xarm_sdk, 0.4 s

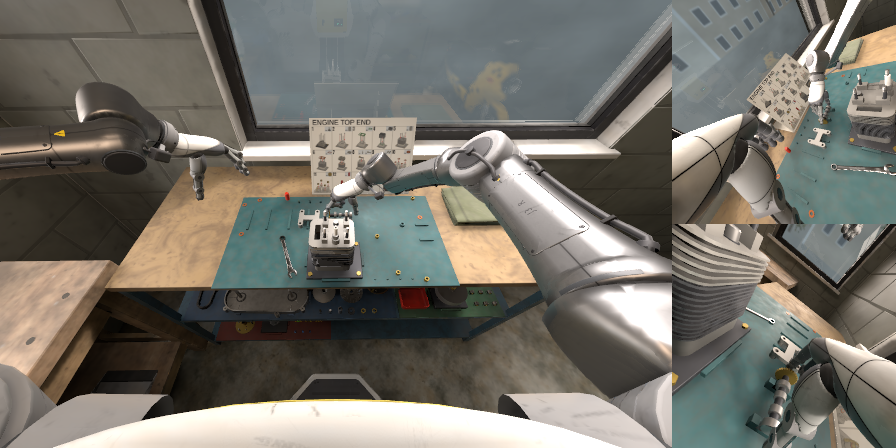R 707 -18 43, 0 7 -100, -1 100 7, 70, tips 9 -8 134, 16 110 135, 7 47 80, -11 44 71. L 580 286 297, 0 0 -100, -81 58 0, 104, tips 8 13 132, 25 -115 134, 7 -115 134, -11 -116 130. Base. Head 0 50. Camera 134 2 670, 64 0 -77, 0 -100 0
right.set_servo_cartesian([707.0, -18.5, 43.2, 176.1, 0.0, -179.3])
right.set_gripper_position(577)
right.move_thumb(9.0, -8.0, 133.5)
right.move_index(16.4, 110.1, 134.8)
right.move_middle(7.0, 47.2, 80.0)
right.move_ring(-10.6, 43.7, 71.2)
left.set_servo_cartesian([580.0, 286.4, 297.2, 179.9, -0.2, -125.6])
left.set_gripper_position(850)
left.move_thumb(8.4, 12.8, 131.9)
left.move_index(24.7, -114.8, 133.8)
left.move_middle(6.8, -115.2, 133.9)
left.move_ring(-10.9, -115.9, 129.7)
base.move(0.0, 0.0, 0.0)
head.move(-0.1, 50.0)

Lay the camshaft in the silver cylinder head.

right.set_servo_cartesian([707.3, -18.3, 43.3, 176.2, 0.0, -179.3])
right.set_gripper_position(352)
right.move_thumb(10.3, 13.4, 134.5)
right.move_index(16.5, 87.4, 135.8)
right.move_middle(7.0, 47.2, 77.0)
right.move_ring(-10.6, 43.7, 68.2)
left.set_servo_cartesian([580.2, 286.7, 297.0, 179.9, -0.2, -125.6])
left.move_thumb(8.3, 12.5, 132.1)
left.move_index(24.7, -114.7, 133.7)
left.move_middle(6.8, -115.3, 133.9)
left.move_ring(-10.9, -116.0, 129.6)
base.move(0.0, 0.1, 0.0)
